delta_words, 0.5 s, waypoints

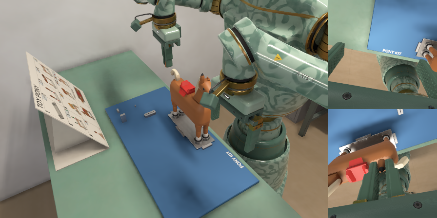R -19 384 693, 0 100 0, -37 0 93, 11. L 122 404 392, 0 100 0, -46 0 89, 110. Base. Camera 657, -5 64 76, 100 8 0

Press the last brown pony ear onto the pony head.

R right 81 up 44 near 84 ccw 17 close 11 L right 0 tipaway 0
